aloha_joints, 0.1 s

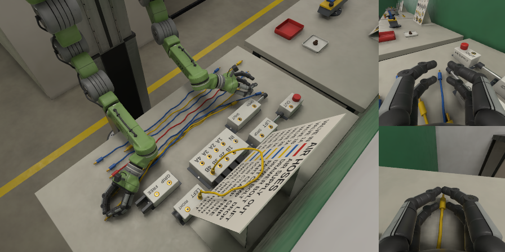R joints 3 -16 52 42 84 81 -18, 516 -444 27, 25 -91 -34, -96 -27 0, 0, tips 18 -7 147, 18 7 147, -18 15 147, -18 -13 147. L joints -14 -35 62 61 85 87 -31, 513 325 91, 48 81 -34, 86 -51 0, 20, tips 18 18 146, 18 -18 147, -18 -18 147, -18 18 147. Torso joints 752. Base. Camera 903 -414 939, -41 38 -83, 69 72 -1
[-0.236, -0.604, 1.090, 1.071, 1.485, 1.525, -0.539, 0.16, 0.018, 0.018, 0.146, 0.018, -0.018, 0.147, -0.018, -0.018, 0.147, -0.018, 0.018, 0.147, 0.052, -0.284, 0.916, 0.731, 1.461, 1.421, -0.307, 0.00, 0.018, -0.007, 0.147, 0.018, 0.007, 0.147, -0.018, 0.015, 0.147, -0.018, -0.013, 0.147, 0.752, 0.000, 0.000, 0.000]

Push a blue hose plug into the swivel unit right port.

[-0.236, -0.604, 1.091, 1.071, 1.485, 1.526, -0.540, 0.16, 0.018, 0.018, 0.147, 0.018, -0.018, 0.147, -0.018, -0.017, 0.146, -0.018, 0.019, 0.147, 0.053, -0.284, 0.913, 0.730, 1.464, 1.419, -0.305, 0.00, 0.018, -0.007, 0.146, 0.018, 0.004, 0.145, -0.018, 0.009, 0.145, -0.018, -0.008, 0.146, 0.752, 0.000, 0.000, 0.000]
